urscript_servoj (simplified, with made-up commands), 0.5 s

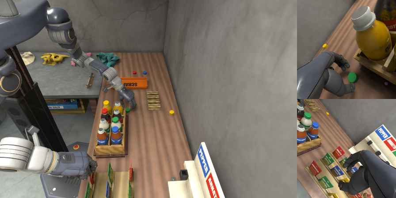R joints 99 68 -78 107 89 -74 -29, 390 -371 244, 0 -1 -100, 84 55 0, 37, tips 15 21 125, 23 73 125, 6 73 126, -10 40 66, -21 39 60. L joints 93 33 -119 107 17 -54 19, 415 175 40, 0 0 -100, -96 26 0, 43, tips 15 -18 125, 23 -76 126, 7 -76 125, -10 -40 66, -21 -39 60. Torso joints 655. Base. Camera 636 -624 834, -8 75 -66, 99 14 4
right: servoj([1.7269, 1.1836, -1.3683, 1.8761, 1.5545, -1.2982, -0.5146])
right: rq_move(156)
right: set_thumb([0.015, 0.021, 0.125])
right: set_index([0.023, 0.073, 0.125])
right: set_middle([0.006, 0.073, 0.126])
right: set_ring([-0.010, 0.040, 0.066])
right: set_little([-0.021, 0.039, 0.060])
left: servoj([1.6190, 0.5766, -2.0759, 1.8752, 0.2960, -0.9479, 0.3314])
left: rq_move(141)
left: set_thumb([0.015, -0.018, 0.125])
left: set_index([0.023, -0.076, 0.126])
left: set_middle([0.007, -0.076, 0.125])
left: set_ring([-0.010, -0.040, 0.066])
left: set_little([-0.021, -0.039, 0.060])
set_torso([0.655])
set_base([0.000, 0.000, 0.0000])

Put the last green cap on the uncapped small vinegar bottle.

right: servoj([1.7258, 1.1871, -1.3643, 1.8768, 1.5576, -1.3003, -0.5121])
right: rq_move(155)
right: set_thumb([0.015, 0.021, 0.124])
right: set_middle([0.006, 0.074, 0.126])
left: servoj([1.5835, 0.6112, -2.0958, 1.8362, 0.2862, -0.8951, 0.3877])
left: rq_move(161)
left: set_thumb([0.015, -0.024, 0.125])
left: set_index([0.023, -0.071, 0.126])
left: set_middle([0.007, -0.072, 0.125])
set_torso([0.654])
set_base([0.000, 0.000, 0.0001])
